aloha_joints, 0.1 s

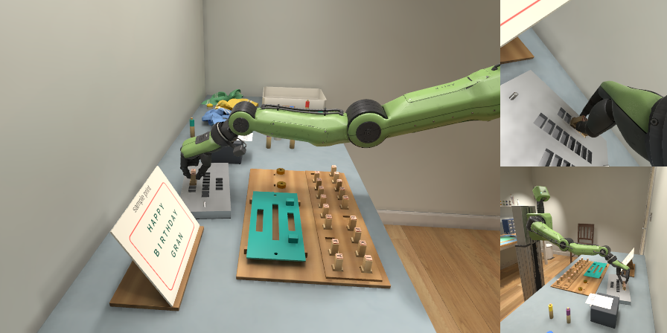R joints 62 17 31 -47 -13, 773 -397 52, 12 -31 -94, 99 -6 14, 1, tips 15 36 124, 16 58 125, 7 45 63, -10 43 55. Torso joints 616. Base. Camera 736 471 482, -12 -90 -42, -99 12 3
[1.085, 0.297, 0.543, -0.818, -0.227, 0.01, 0.015, 0.036, 0.124, 0.016, 0.058, 0.125, 0.007, 0.045, 0.063, -0.010, 0.043, 0.055, 0.616, 0.000, 0.000, 0.000]

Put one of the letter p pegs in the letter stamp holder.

[1.087, 0.297, 0.531, -0.807, -0.227, 0.00, 0.017, 0.050, 0.120, 0.018, 0.044, 0.120, 0.007, 0.045, 0.063, -0.010, 0.043, 0.055, 0.616, 0.000, 0.000, 0.000]
